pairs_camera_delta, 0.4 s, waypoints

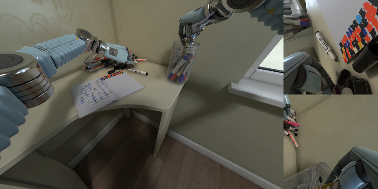R 184 -209 399, 32 52 79, -27 -75 60, 0, tips 16 68 128, 18 98 127, 7 69 66, -10 65 57, -22 63 50. L -96 -205 602, -1 -18 98, -97 -24 -5, 6, tips 16 -67 126, 17 -111 127, 6 -70 81, -9 -63 72, -20 -61 63. Camera 275, 0 -75 -66

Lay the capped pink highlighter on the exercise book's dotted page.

R: position x=+0 y=+0 z=+0 grip=+3 thumb thumb_x=+0 thumb_y=-3 thumb_z=+0 index index_x=-1 index_y=+3 index_z=+0 middle middle_x=+0 middle_y=+0 middle_z=+0 ring ring_x=+0 ring_y=+0 ring_z=+0 little little_x=+0 little_y=+0 little_z=+0 | L: position x=-1 y=+2 z=+2 rotation rx=-0.2 ry=+0.1 rz=-0.1 grip=-6 thumb thumb_x=+1 thumb_y=-6 thumb_z=+0 index index_x=+0 index_y=+6 index_z=+0 middle middle_x=+0 middle_y=+0 middle_z=+0 ring ring_x=+0 ring_y=+0 ring_z=-1 little little_x=+1 little_y=+0 little_z=+0
